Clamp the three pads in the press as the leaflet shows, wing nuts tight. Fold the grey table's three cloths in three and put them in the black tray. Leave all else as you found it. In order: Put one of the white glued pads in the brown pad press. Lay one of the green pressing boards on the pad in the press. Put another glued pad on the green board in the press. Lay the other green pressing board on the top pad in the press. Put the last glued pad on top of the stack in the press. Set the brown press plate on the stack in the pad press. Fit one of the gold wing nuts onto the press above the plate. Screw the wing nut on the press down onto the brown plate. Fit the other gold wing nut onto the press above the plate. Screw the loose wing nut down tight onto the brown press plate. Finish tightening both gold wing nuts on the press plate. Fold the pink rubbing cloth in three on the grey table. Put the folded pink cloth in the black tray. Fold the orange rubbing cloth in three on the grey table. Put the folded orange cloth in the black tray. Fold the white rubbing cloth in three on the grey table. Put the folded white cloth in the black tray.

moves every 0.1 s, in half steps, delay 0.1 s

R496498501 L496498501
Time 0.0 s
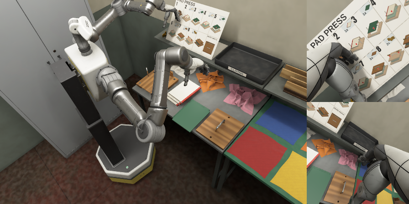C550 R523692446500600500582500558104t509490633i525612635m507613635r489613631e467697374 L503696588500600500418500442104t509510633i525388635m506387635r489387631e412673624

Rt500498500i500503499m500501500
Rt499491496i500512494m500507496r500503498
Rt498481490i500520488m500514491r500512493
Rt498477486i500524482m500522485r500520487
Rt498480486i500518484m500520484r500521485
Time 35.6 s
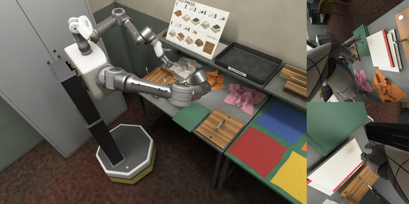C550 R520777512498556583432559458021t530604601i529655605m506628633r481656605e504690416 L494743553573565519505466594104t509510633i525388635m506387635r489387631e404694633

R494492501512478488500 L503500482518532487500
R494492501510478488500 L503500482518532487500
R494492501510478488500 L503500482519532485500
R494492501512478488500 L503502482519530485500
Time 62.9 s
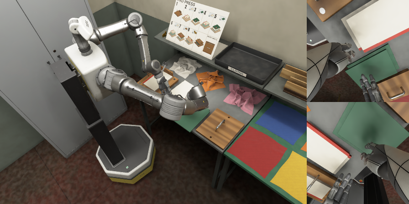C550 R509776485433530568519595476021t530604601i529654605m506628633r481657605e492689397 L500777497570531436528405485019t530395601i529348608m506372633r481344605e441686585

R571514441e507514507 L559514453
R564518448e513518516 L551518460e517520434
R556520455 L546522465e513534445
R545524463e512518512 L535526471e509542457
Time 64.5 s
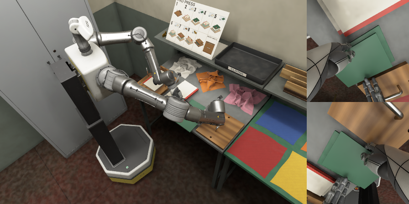C550 R531788468433531568519595476021t530604601i529654605m506628633r481657605e496698402 L518788484571532436528405484019t530395601i529348608m506372633r481344605e444701569

R498496502 L496498501
hold
hold
R496502501 L498500500
R496506499 L498504500e498520500
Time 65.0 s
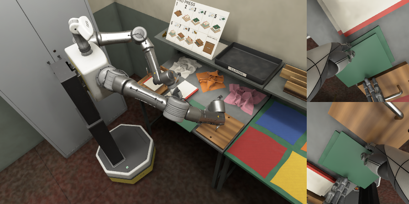C550 R531788468433531568519595476021t530604601i529654605m506628633r481657605e496698402 L518789484571532437528405484019t530395601i529348608m506372633r481344605e444701569

R498508500 L498508500
R498508500 L498508500
R498506502 L498504498e496518499
R498504500 L496504497
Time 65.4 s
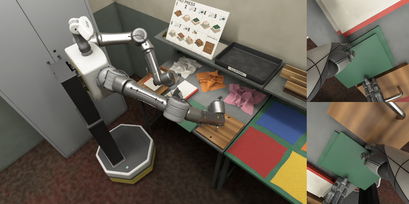C550 R531790468433531568519595476021t530604601i529654605m506628633r481656605e496700403 L518790483570532436528405484019t530395601i529348608m506372633r481344605e444705570

R498502500
Ri500501499
hold
hold
R493498503 L501500496r500499499e499512494
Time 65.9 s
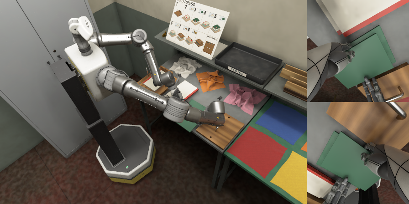C550 R531791468433531568519595476020t530604601i529654606m506628633r481655606e496700403 L518791483570532437528405484019t530395601i529348608m506372633r481344606e444706570

R488498508 L506500491e497516491
R486498512 L508500489e498516488
R486498512 L510500488e498522486
R486498512r500499502 L511500486i500499498r500502502e496528489
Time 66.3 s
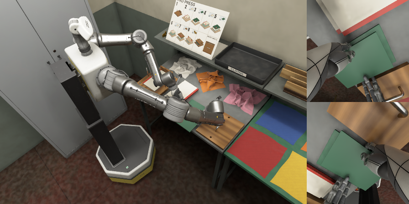C550 R529791469433531568520595475022t530604601i529656603m506628633r481658603e496700403 L519791482570533437530406484020t530395601i529347607m506372633r481342604e444707568

R486498512i500498503 L510500488r500503504e495530491
R488498512r500497504 L508500489i499501501r499504505
Rr500496505 L508500491
Lr499505506
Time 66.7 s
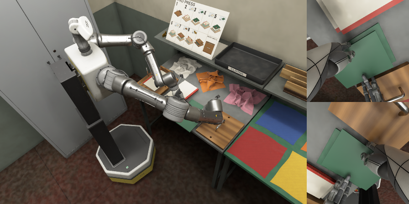C550 R528791470434533567521594474023t530604601i529659600m506628633r481661600e496699402 L520791481569535437531407482021t530395601i529345605m506372633r481341602e444707566

R491498507 Li500501501
Lr500505506
R491494507 L505494493
R491488507 L505490493r500506506e492536511
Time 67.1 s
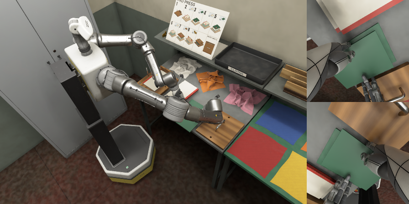C550 R528791470434533567521594474023t530604601i529659599m506628633r481661600e496698402 L520791481569536437531407481021t530395601i529345605m506372633r481341602e444707566

R491482507 L505484493i500500499r500505506e492538513
R490478509 L503478494e492530513
R490476511 L501472494e494520511
R488474508 L503472494e494518509
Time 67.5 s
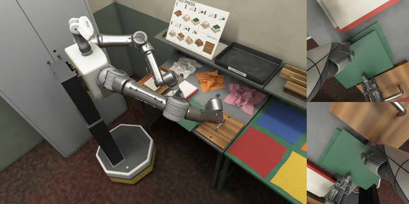C550 R528787470434533567521594474023t530604601i529660599m506628633r481661599e495696401 L521788481569535437530406482021t530395601i529344603m506372633r481340601e443710569

R491474507 L503474494e495518507
R491478507 L503476494e495518505
R490486509 L503484494
hold
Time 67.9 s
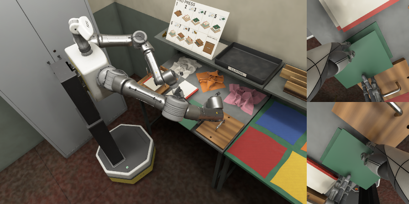C550 R528784470434533567521594474023t530604601i529660599m506628633r481661599e495694400 L521784481569534437530406482021t530395601i529344603m506372633r481340601e443710571

hold
Ri499495506 L503494494
R490494511r501495507 L503492496
R485480516 L500478502r499507507
R482464521 L494462509
R477448529 L489446516r499507508
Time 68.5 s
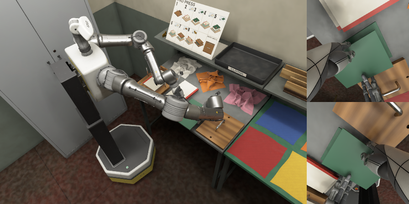C550 R528782471434533567521594474024t530604601i529660598m506628633r481662599e494692400 L520782481570534437530406482021t530395601i529344603m506372633r481340601e443708573

R474440534i500495507r500494507 L486438520r500506508
R474432536 L486430522
R472430536 L486428524
R471428538 L484426526
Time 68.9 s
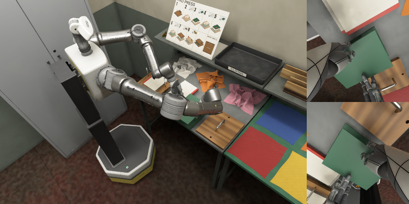C550 R525772476434534567521594474023t530604601i529660598m506628633r481662599e493687398 L517772486570534437530406482021t530395601i529344603m506372633r481340601e442701579

R471434538i500498502r500498502 L478434533i500499498r500500499
R468444543 L469446541
R461460550 L461460550
R454476557 L454476557e473494564
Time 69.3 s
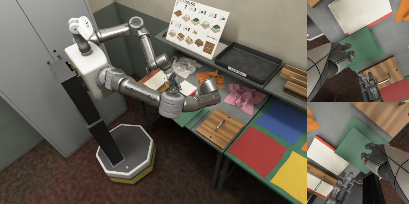C550 R518758485434531568520595475021t530604601i529655605m506628633r481656605e491682397 L512758494571532437528405484019t530395601i529348608m506372633r481344606e438691592

R451490561 L451490561e468502568
R449496560e517504521 L451498561
R450498558e518504523 L451500561
R450496558 L449498560
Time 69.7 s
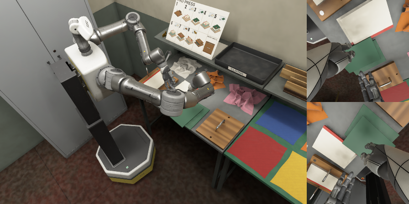C550 R509756497433531568519595476021t530604601i529655605m506628633r481656605e494682401 L503756506571531437528405484019t530395601i529348608m506372633r481344605e431691606

R449498560 L449498560
R449498560 L449498560
R449498560 L450500558
R452498559 L452500559
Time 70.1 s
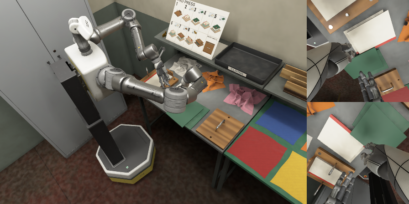C550 R499756510433531568519595476021t530604601i529655605m506628633r481656605e498684406 L493756519571531437528405484019t530395601i529348608m506372633r481344605e421690618

R452498559 L452500559
R450498558e527504547 L449498560
R450498558e526506549 L449498560
R449496560e526510549 L449498560
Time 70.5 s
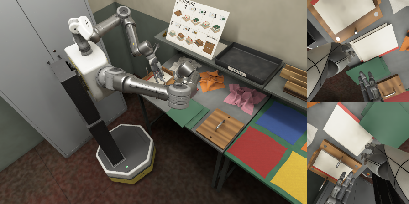C550 R489756522433531568519595476021t530604601i529655605m506628633r481656605e503685415 L483756531571531437528405484019t530395601i529348608m506372633r481344605e409689629

R449498560e527510557 L450498558
R449498560e527508559 L452498559
R452498559 L452500559
R450498558 L450500558
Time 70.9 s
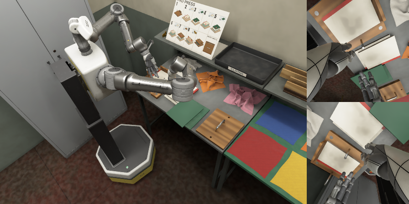C550 R479756535433531568519595476021t530604601i529655605m506628633r481656605e508687426 L473756543571531437528405484019t530395601i529348608m506372633r481344605e395687638

R450498558 L450498558e425486536
R449498560 L449498560
R451498561 L450500558
R452504559 L452506559
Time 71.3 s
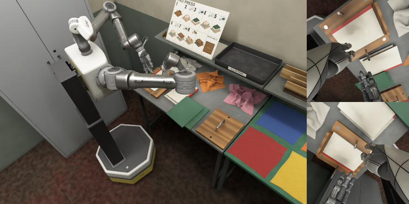C550 R470756545433531568519595476021t530604601i529655605m506628633r481656605e511688436 L464756554571531437528405485019t530395601i529348608m506372633r481344605e383685643

R455516553e512508575 L456516554
R465538537e508516562 L467536539
R480554521 L480556521
R493562507 L491564507
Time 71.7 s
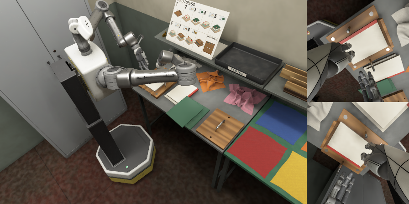C550 R461761557433531568519595476021t530604601i529655605m506628633r481656605e514692453 L455761566571531436528405485019t530395601i529348608m506372633r481344605e369687648

R498562500 L498562500
R499554496 L498554498
R499546496 L498548500500500500500
R498538498 L496538499
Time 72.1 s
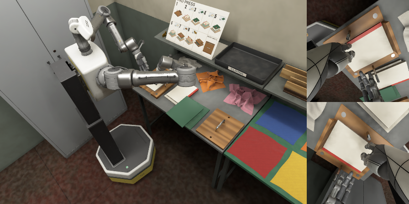C550 R461774557433530568519595476021t530604601i529655605m506628633r481656605e513700455 L455773566570531436528405485019t530395601i529348608m506372633r481344605e369697648

R498530500 L496530499
R498516500 L498516498
hold
hold
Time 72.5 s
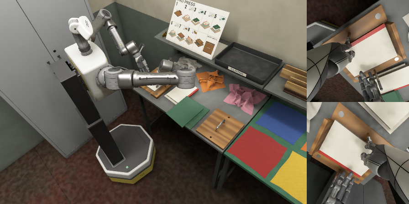C550 R460779558433531568519595476021t530604601i529655605m506628633r481656605e513703456 L455779566570531436528405485019t530395601i529348608m506372633r481344605e369701647

R498498498
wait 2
R498500498 L500500498
R499500496 L501500496
hold
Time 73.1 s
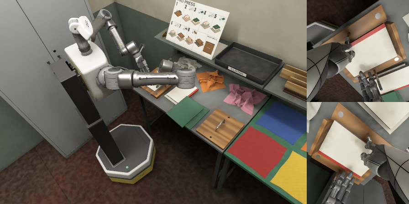C550 R461779557433531568519595476021t530604601i529655605m506628633r481656605e513703455 L455779566570531436528405485019t530395601i529348608m506372633r481344605e370701647

hold
hold
R487488482 L480488486
R476478461 L466478472
R484474438498500498500 L474476451
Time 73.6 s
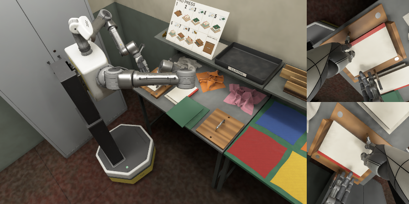C550 R459778555433531568519595476021t530604601i529655605m506628633r481656605e513700453 L453778565570531436528405485019t530395601i529348608m506372633r481344605e368701648

R505478424496500497500e495468434 L497480433
R536488419496502497500e489472419 L531488424500502500500e573536476
R558498421495502495500 L556496422
R568504420495500495500 L568500422500502500500
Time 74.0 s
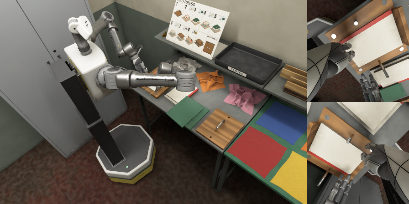C550 R463775540435534568521594473021t530604601i529655605m506628633r481656605e511694437 L455775551570531436528405484019t530395601i529348608m506372633r481344605e381708643

R568504422495500495500 L568498424500502500500
R566504422495502495500 L563500425500502500500
R564502424493502495500 L563498427
R564502424493502495500 L563498427500502498500e583514441
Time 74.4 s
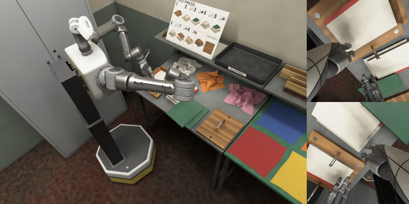C550 R478776524437539567524592469021t530604601i529655605m506628633r481656605e506691420 L469775536569532435528405484019t530395601i529348608m506372633r481344605e401711633

R566504424495502495500 L565498428e577512438
R566504424495502493500 L563500427500502500500e574508435
R566504424495502493500 L565500428
R566504424493502495500 L563500427
